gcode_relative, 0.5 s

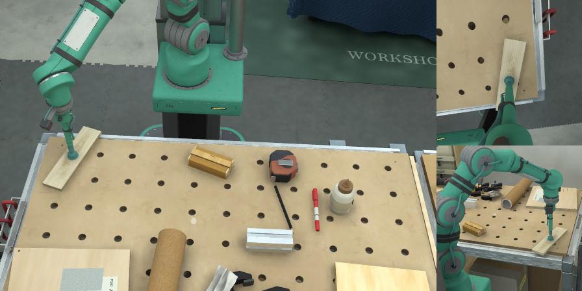R 483 -309 12, 0 0 -100, 0 -100 0, 0. Camera 1576 117 1339, -66 0 -75, -3 100 3

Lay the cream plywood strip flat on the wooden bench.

G91 G1 X22.3 Y57.4 Z47.0 A-0.1 B-0.1 C2.3 S0.0
